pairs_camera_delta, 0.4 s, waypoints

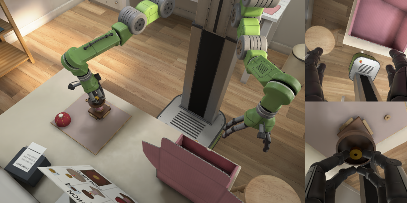R -251 -23 1127, 21 55 80, -33 -74 59, 21, tips 18 -19 146, 18 19 146, -18 7 143, -18 -7 142. L 336 134 866, -13 67 73, -94 -31 12, 126, tips 18 74 147, 18 -74 147, -18 -74 147, -18 74 147. Base. Camera 974, -1 -63 -78

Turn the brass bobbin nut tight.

R: position x=-7 y=-6 z=+5 rotation rx=-0.5 ry=-23.2 rz=-28.8 grip=+7 thumb thumb_x=+0 thumb_y=-4 thumb_z=+0 index index_x=+0 index_y=+3 index_z=+0 middle middle_x=+0 middle_y=+3 middle_z=+0 ring ring_x=+0 ring_y=-3 ring_z=+0 | L: position x=+0 y=+0 z=+0 | base forward=+0 left=+0 turn_left=+0.0
